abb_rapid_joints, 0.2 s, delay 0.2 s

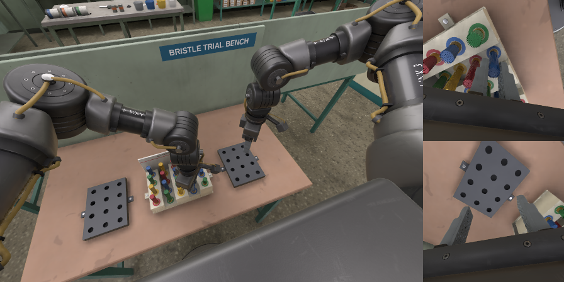R joints 108 42 -118 125 -70 2 122, 434 -286 199, 0 0 -100, -74 67 0, 70. L joints 94 -12 -117 100 -62 0 -109, 387 -46 104, 0 0 -100, -77 64 0, 16. Torso joints 820. Base. Camera 119 -25 689, 58 -21 -78, -34 -94 0
T_ROB_R: MoveAbsJ [107.7,42.1,-117.5,124.6,-70.2,2.2,121.8], vmax, fine, tool0;
T_ROB_R: g_MoveTo 69.7;
T_ROB_L: MoveAbsJ [94.4,-11.9,-116.8,100.2,-62.1,-0.1,-108.9], vmax, fine, tool0;
T_ROB_L: g_MoveTo 15.7;
Set_torso [819.7];
Set_base [0.0,0.0,0.0];

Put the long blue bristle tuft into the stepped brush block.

T_ROB_R: MoveAbsJ [107.9,42.1,-117.5,124.6,-70.2,2.3,121.8], vmax, fine, tool0;
T_ROB_L: MoveAbsJ [94.6,-11.9,-116.6,100.5,-62.2,-0.2,-108.6], vmax, fine, tool0;
T_ROB_L: g_MoveTo 26.6;
Set_base [0.1,0.0,0.0];
